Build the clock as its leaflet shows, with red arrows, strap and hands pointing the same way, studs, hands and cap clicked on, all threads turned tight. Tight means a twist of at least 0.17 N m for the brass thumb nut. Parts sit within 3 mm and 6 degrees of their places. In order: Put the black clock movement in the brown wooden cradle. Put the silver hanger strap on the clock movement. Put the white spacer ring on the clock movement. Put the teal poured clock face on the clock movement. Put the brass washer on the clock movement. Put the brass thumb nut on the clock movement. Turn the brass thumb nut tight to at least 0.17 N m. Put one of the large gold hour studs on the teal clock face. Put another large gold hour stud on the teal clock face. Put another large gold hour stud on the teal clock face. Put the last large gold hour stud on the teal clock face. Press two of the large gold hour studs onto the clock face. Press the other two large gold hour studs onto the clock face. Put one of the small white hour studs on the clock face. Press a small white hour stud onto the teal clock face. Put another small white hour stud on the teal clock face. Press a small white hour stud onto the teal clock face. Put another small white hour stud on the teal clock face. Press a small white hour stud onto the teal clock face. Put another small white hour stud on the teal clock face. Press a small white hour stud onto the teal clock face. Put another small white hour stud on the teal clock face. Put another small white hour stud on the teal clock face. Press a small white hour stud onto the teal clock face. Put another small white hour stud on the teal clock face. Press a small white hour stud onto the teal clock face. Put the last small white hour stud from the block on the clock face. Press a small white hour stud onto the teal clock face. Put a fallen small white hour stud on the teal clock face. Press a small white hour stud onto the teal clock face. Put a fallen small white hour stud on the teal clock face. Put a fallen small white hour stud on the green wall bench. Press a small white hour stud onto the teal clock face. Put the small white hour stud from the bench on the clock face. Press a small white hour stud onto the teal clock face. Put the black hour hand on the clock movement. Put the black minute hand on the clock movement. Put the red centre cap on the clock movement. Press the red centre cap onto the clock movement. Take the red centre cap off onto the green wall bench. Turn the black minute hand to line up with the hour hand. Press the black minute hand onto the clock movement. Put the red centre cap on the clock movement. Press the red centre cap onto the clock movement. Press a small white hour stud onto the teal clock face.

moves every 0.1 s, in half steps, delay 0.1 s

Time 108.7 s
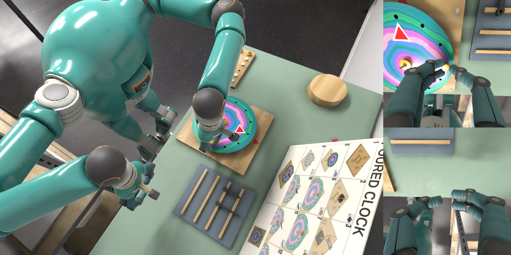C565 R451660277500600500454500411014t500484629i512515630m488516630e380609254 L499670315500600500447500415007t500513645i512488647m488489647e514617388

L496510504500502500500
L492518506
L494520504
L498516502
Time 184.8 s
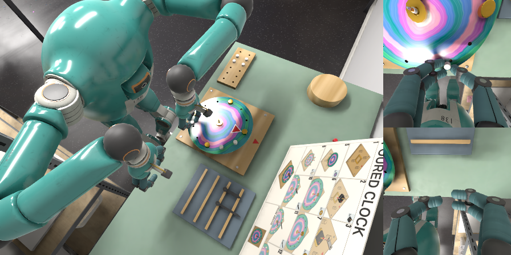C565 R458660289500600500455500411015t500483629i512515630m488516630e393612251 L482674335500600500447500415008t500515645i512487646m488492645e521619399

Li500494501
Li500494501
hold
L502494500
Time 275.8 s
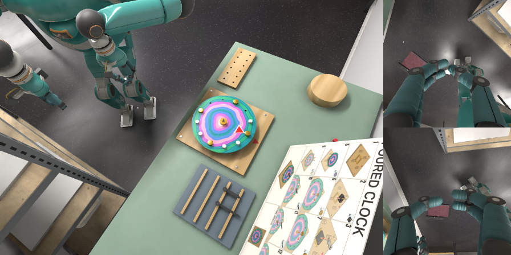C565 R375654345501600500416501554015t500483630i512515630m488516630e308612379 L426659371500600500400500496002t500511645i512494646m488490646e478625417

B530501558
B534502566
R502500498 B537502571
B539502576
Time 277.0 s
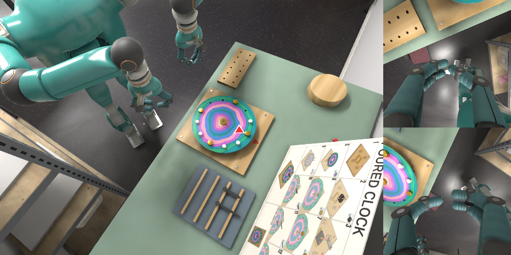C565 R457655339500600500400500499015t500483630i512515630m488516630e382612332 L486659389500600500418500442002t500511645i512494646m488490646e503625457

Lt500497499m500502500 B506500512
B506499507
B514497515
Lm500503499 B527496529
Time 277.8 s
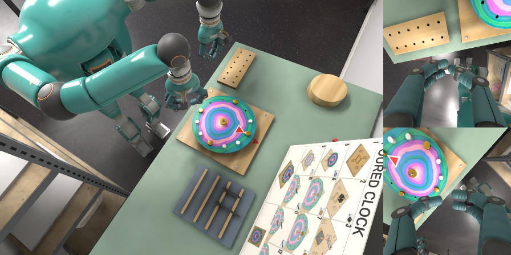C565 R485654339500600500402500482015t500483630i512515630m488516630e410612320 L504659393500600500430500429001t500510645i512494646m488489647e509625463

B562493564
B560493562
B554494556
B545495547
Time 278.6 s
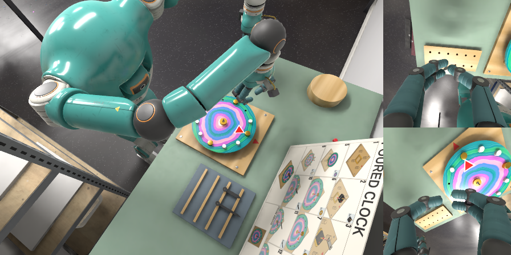C565 R531655345500600500411500454015t500483630i512515630m488516630e468612305 L534659402500600500453500412001t500510645i512494646m488489647e519625471

hold
hold
hold
hold
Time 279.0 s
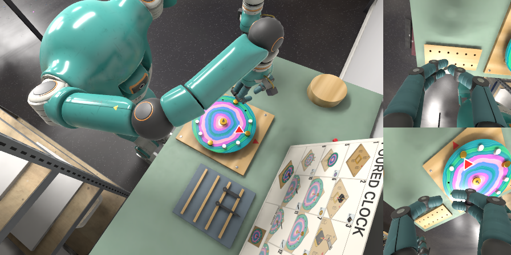C565 R530654345500600500411500455015t500483630i512515630m488516630e468612305 L533659402500600500453500412001t500510645i512494646m488489647e519625472

hold
hold
R480506494506512496500t500491499i500509500m500509500 L490502488488514500500e490488516
R460514489512528494500t500483500i500518501m500517501 L482504476476526502500e482486528
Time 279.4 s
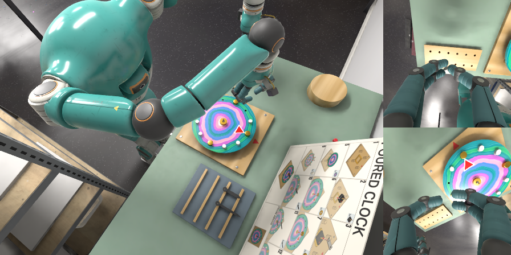C565 R530654345501600501410501456016t500483630i512516630m488516631e468612305 L533659402500600499451499413001t500510645i512494646m488489647e520625471

R436522481518542492500t500484501 L474504470470532500500e478494532
R418526479524552492500i500510501m500510501 L472504468468536498500e477498536
R408530477530558494500 L471506466466538497500
R402532475532562496500 L469506464464538495500e479510534
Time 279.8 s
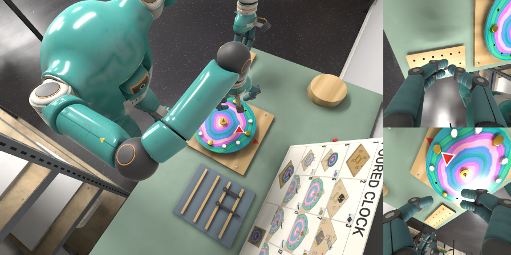C565 R516659341510599513401512488048t500466631i512532632m488532632e459617285 L528660395498597477431482430001t500510645i512494646m488489647e515623478

R398534474536564497500 L469506462462540491500
R398534474538562499500 L469506462462538489500i500501499m500505498
R406530477538558503500 L469504462460536487500t500497499i500502499
R418528479534550505500 L469508464460536485500
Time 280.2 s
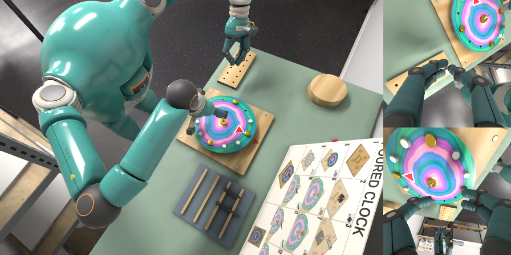C565 R494667336524592530408512537050t500465631i512532632m488533632e438626262 L521661386495588452413473459001t500510645i512495645m488490647e510624485

R438522485526536506500 L469508464462534481500m500505498
R460516491518522504500e438502477 L469506464462532479500t500496499m500506498
R480508494510510502500 L471506462460530477500e484514518
R494502498504504502500 L471508462460528477500e490532516
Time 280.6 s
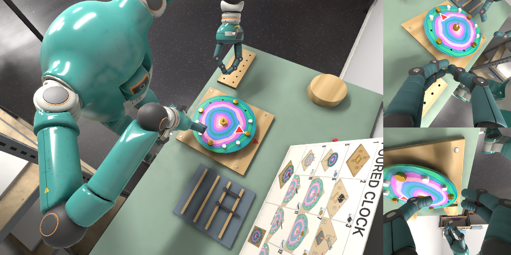C565 R483670333530587539420501560050t500466631i512532632m488533632e419630253 L515662378492572431403480490000t500510645i512496645m488490647e505624491

L469510462460526475500t500498499m500505498
L469508460458524471500i500499500m500504498
L469508460458520469500
L467506460460518469500
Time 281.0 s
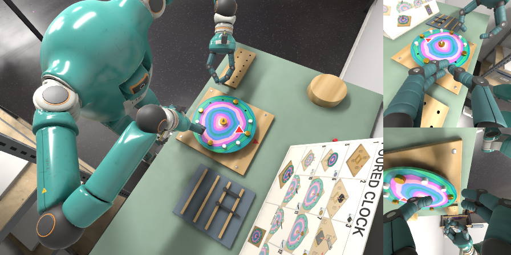C565 R482671333530587540420500560050t500466631i512532632m488533632e417629252 L508664369490549414401501512000t500510645i512496645m488490647e504633493

L467508462460516467500i500500501
L469508462460514467500
L473516466466510471500
L478526472472506476500
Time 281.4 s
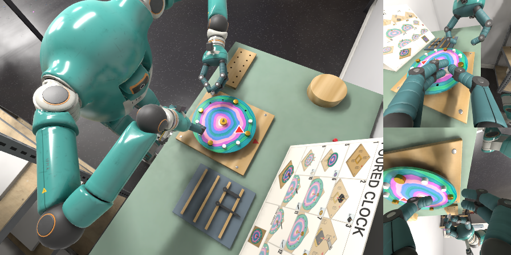C565 R483671333530587540420500560050t500466631i512532632m488533632e417629252 L502665360489525404406530519000t500510645i512495646m488490646e503652492

L486532482482504484500
L496530494
L500518500
L500508500
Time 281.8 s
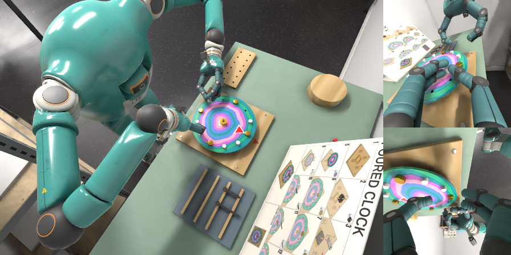C565 R483671333530587540420500560050t500466631i512532632m488533632e418629252 L499671357488515402410540517000t500510645i512495646m488490646e500665489

hold
hold
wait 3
L498498502
hold
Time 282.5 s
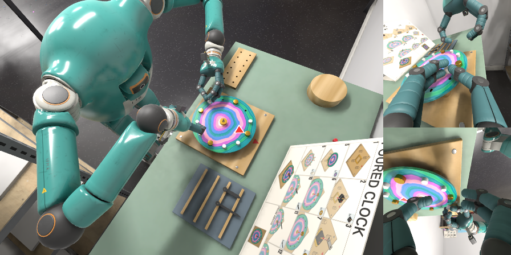C565 R483671333530587540420500560050t500466631i512532632m488533632e418629252 L499672357488516402410540517000t500510645i512495646m488490646e499665489

hold
hold
L500502500498500500500
L502506502488500494500e468548502
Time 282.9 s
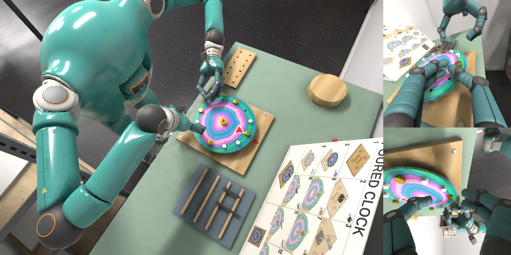C565 R483671333530587540420500560050t500466631i512532632m488533632e417629252 L499672357488516402410540517000t500510645i512495646m488490646e499665489

L502510506478500488500
L502508506480500488500e430594491
L502504504488500492500e446570487
L500500500492500494500e454556483
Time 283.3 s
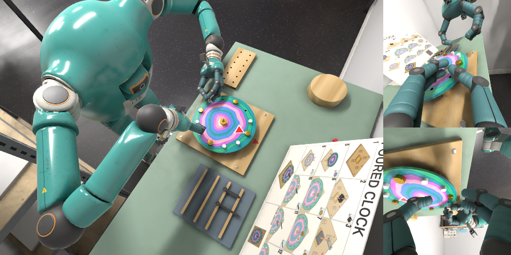C565 R482671333530587540420500560050t500466631i512532632m488533632e417629252 L499673359489504401413548512000t500510645i512495646m488490646e489680489

L496494496490502494500e433584459
L494492496488502492500e403614423
L502502502492498494500e380618398
L508510506498496498500e409576415
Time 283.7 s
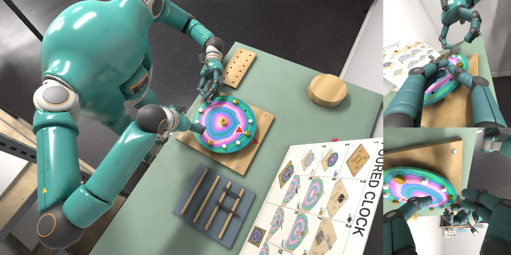C565 R483671333530587540420500560050t500466631i512532632m488533632e418629252 L499672359488497401416553509000t500510645i512495646m488490646e474698479

Le459528461
hold
hold
hold
hold
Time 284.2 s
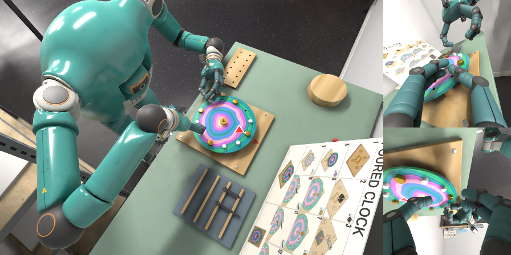C565 R483671333530587540420500560050t500466631i512532632m488533632e418629252 L500674359489497401415553508000t500510645i512495646m488490646e462708468

hold
L500504498500500502500e480514474
L500508498e463526453
Le473518464
L500504500
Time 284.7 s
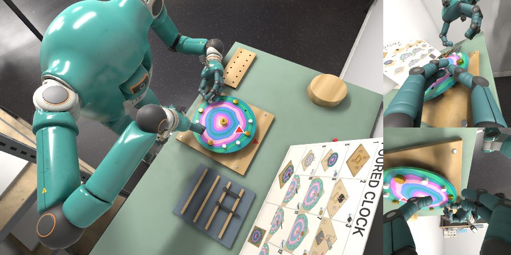C565 R482671333530587540420500560050t500466631i512532632m488533632e418629252 L500675359489497401415552508000t500510645i512495646m488490646e458710463

Le488508482
Le482512468
L500500498502500500500
hold
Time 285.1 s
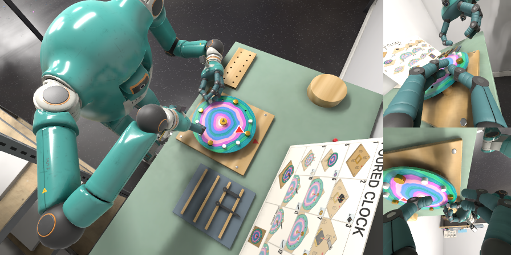C565 R483671333530587540420500560050t500466631i512532632m488533632e418629252 L500675359489497401415552508000t500510645i512495646m488490646e454712458

hold
hold
L498500500500496500500
L498500500500492500500
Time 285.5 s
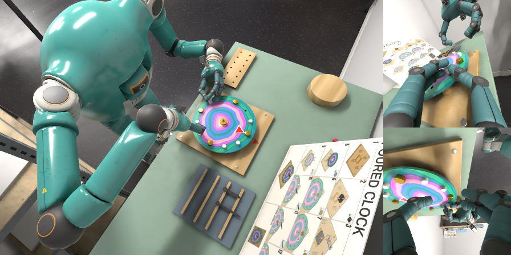C565 R483671333530587540420500560050t500466631i512532632m488533632e418629252 L500675359490498401415552508000t500510645i512495646m488490646e454712458

L498500500500490500500
L498500500500490500500
L498500500498490500500
L500500500498492500500
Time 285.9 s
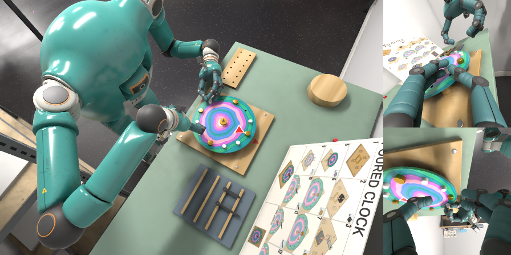C565 R483671333530587540420500560050t500466631i512532632m488533632e418629252 L499676359497498400414552502000t500510645i512495646m488490646e450713458

L500500500500496500500
hold
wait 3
L498502500
hold
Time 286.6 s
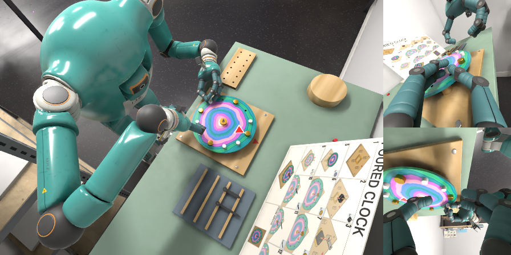C565 R483671333530587540420500560050t500466631i512532632m488533632e418629252 L499676359500498400414552499000t500510645i512495646m488490646e448713458

L498504500
L500506500
L500506500
L500506500
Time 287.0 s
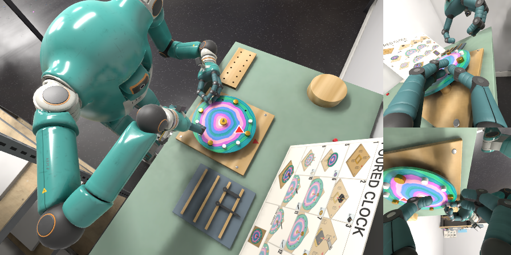C565 R483671333530587540420500560050t500466631i512532632m488533632e418629252 L499677359500498400414552499000t500510645i512495646m488490646e447713458

L500506500
Le492502494
Lt500498499i500501499m500506498
Lt500497499
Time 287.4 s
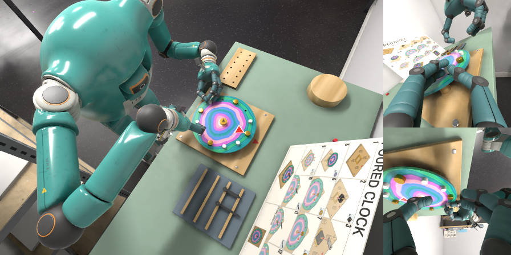C565 R482671333530587540420500560050t500466631i512532632m488533632e417629252 L499677359500497400414552499000t500509645i512495646m488489647e446713457

Lm500507498
hold
hold
L500506500502492500500m500507497
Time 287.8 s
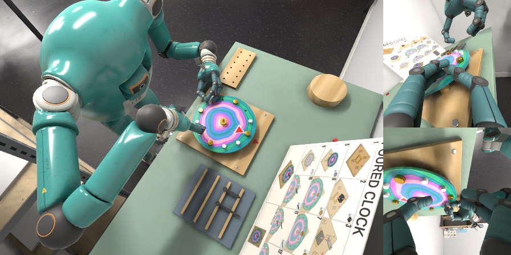C565 R482671333530587540420500560050t500466631i512532632m488533632e417629252 L499677359500497400414551499000t500509645i512496645m488489647e446713457

L498506500500484500500
L500506500500488500500
L500508498
hold
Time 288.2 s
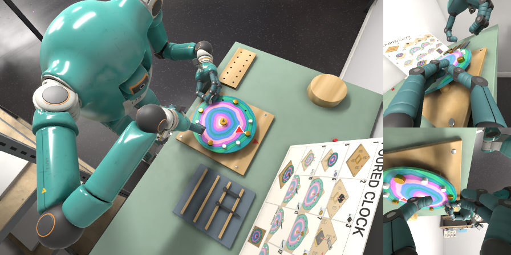C565 R482671333530587540420500560050t500466631i512532632m488533632e418629252 L499677359507497400415551493000t500508645i512496645m488489647e441713456

hold
hold
hold
hold
L502506498506500500500
